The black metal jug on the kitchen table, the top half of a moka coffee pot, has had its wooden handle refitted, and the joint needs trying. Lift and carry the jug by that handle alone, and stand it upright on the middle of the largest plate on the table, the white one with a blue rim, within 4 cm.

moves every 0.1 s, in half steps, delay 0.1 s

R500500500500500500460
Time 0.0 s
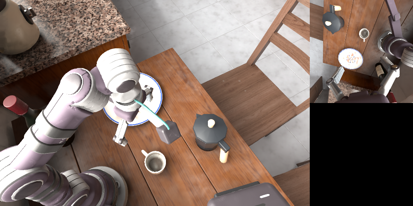C562 R486595288498600507452505413092e452566259

R507508496499494496460
R517522490498486491460
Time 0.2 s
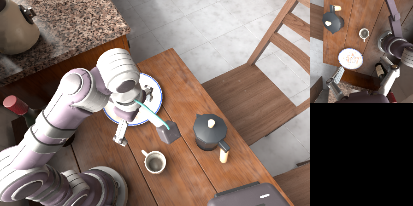C562 R486595288498600507452505412091e452566259

R531538483498476483500
R540550479497468479460
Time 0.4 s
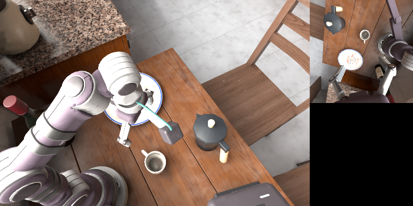C562 R488597287501600507457506410078e451566258

R547556477496464474460
R549560475494460474500
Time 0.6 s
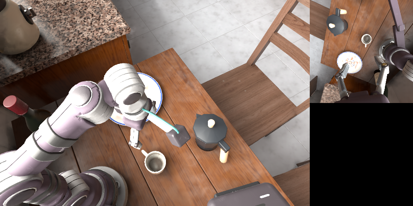C562 R492602285507600506467508406060e450566257

R549562475495460472500
R549562475495458472500
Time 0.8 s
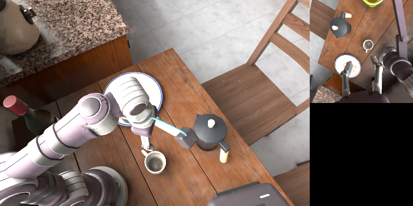C562 R496607283514599506478509403041e448566257

R551562476495460472500
R551562476495458472500
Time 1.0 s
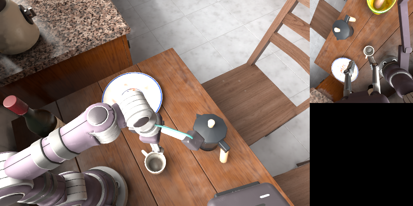C562 R500612281520598507490509401038e447566257

R551562478495460472500
R551562478495458470500
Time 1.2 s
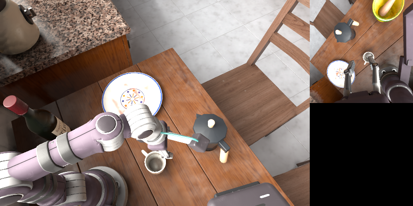C562 R504617279527596508502508400038e448566257

R552562480495460470500
R552562480495460472500
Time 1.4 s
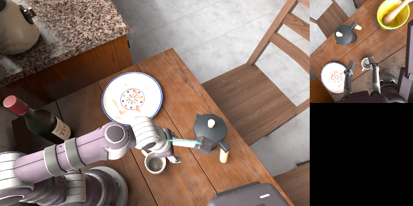C562 R508622278533594511514506401038e449566257

R552564482495460472500
R553564484495460472500
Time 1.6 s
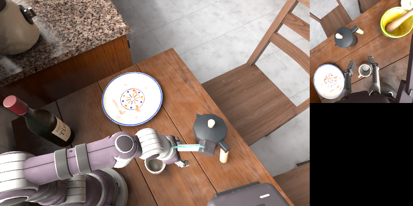C562 R512627276539591513525504403038e451566257

R553564486495460472500
R552564488495460472500e562512509
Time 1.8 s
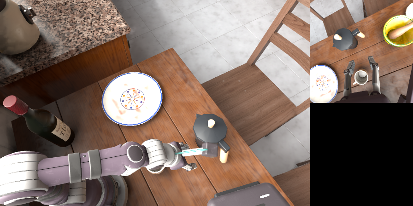C562 R517632275544588517535500407038e456567257

R554564491495458470500e569518513
R553564493495458470500e576526519
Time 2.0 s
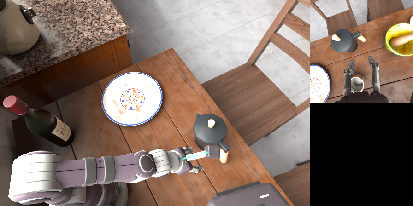C562 R521637275548585522546497411038e461568258

R555564495493460469500e582534518
R554564497493460471500e584544517
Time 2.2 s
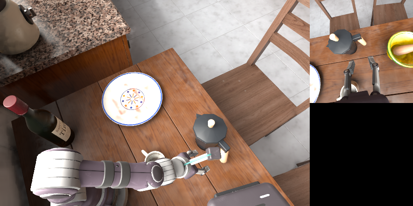C562 R525642274552581526555492417038e467570260

R553564503493460471500e585554515
R552562507495460472500e583564515
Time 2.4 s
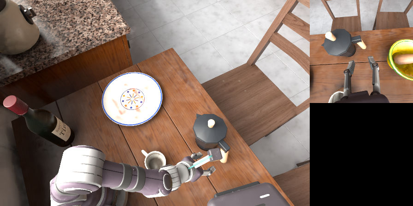C562 R529648274555578531563486424038e474574261

R547556512494464474500e571564514
R538546514495470478500
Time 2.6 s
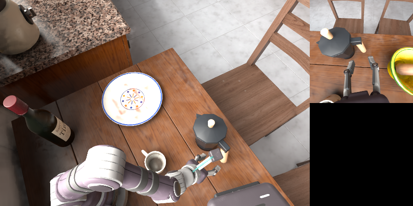C562 R533652275557574536569480431038e480579262

R526532511496478484500
R515518508
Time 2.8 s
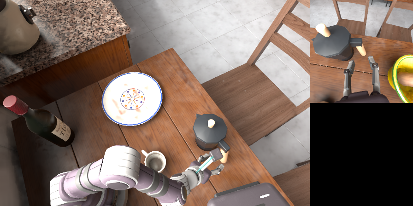C562 R536655276558571539573476436038e484583262

hold
hold
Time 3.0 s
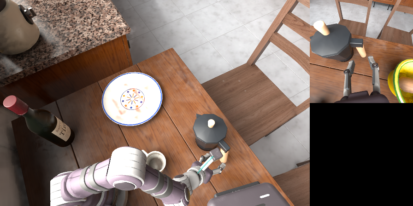C562 R537656277558571540574474438038e485584262

hold
R502502500
R511512505
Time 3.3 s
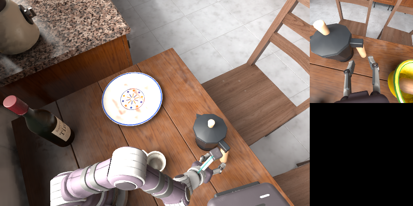C562 R537656277558571540574474438038e485584262

R524526510
R537542517500502500500
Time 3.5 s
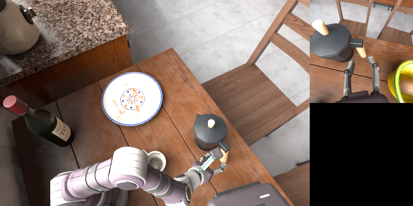C562 R538658277558571540574474438038e486586263

R544550523
R543552527
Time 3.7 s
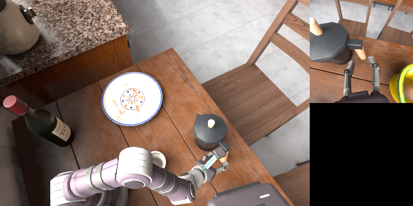C562 R542662279558571540574474438038e489590264

R539546526
R530536520
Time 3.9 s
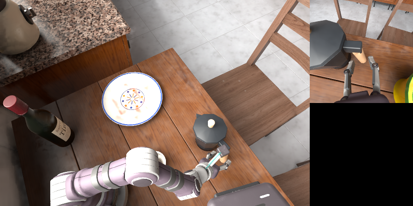C562 R545666281558571540574474438038e491594265

R521524514
R513514507
